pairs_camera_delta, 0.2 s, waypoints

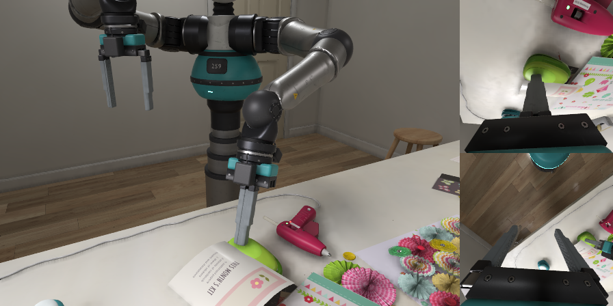R -213 -107 702, 1 93 36, 95 10 -28, 80. L 21 150 585, -16 99 5, 88 16 -45, 0. Camera 401, -1 -93 -37

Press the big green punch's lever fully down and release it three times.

R: position x=+0 y=+1 z=-1 rotation rx=+0.1 ry=+0.0 rz=+0.0 | L: position x=+1 y=-4 z=-2 rotation rx=+0.8 ry=+0.2 rz=-0.3
